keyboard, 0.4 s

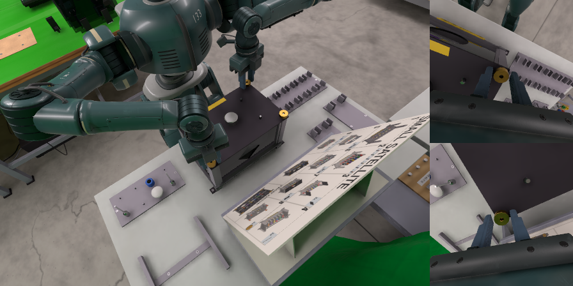R -75 568 297, 4 100 0, 93 -4 37, 32. L 46 569 597, 0 100 0, 69 -1 72, 32. Base. Camera 763, -9 84 53, 99 11 0

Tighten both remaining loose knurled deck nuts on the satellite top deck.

R> k2 q45 L> q45
